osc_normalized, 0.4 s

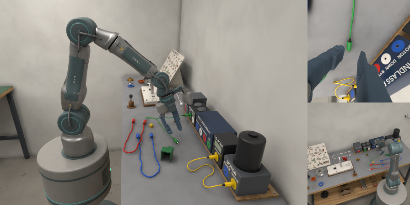R 526 -11 72, 36 -12 -92, 90 32 31, 34. Base. Camera 425 -893 586, -2 92 -40, 100 2 0

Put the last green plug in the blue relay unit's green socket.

[-0.036, -0.008, -0.165, -0.011, -0.001, 0.117, 0.51, 0.000, 0.000, 0.000]
